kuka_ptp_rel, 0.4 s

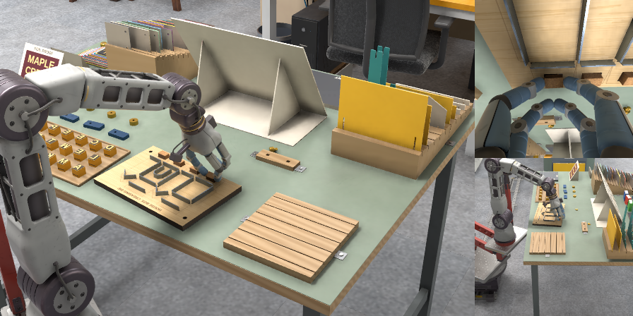R joints -11 -7 119 1 46 -97, 743 89 879, 36 8 -93, -30 95 -3, 25, tips 18 -20 147, 18 21 147, -18 7 147, -18 -7 147. Torso joints 111. Base. Camera 124 -1143 1758, 41 75 -53, 87 -50 -3

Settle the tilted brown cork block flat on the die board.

PTP_REL {A1 -0.01, A2 -0.18, A3 -0.30, A4 -0.01, A5 0.48, A6 0.02}
GRIP(6.3)
SET_thumb({thumb_x 0.0, thumb_y 7.6, thumb_z -2.8})
SET_index({index_x 0.0, index_y -11.6, index_z -4.1})
SET_middle({middle_x 0.0, middle_y -10.4, middle_z -5.2})
SET_ring({ring_x 0.0, ring_y 9.9, ring_z -5.3})
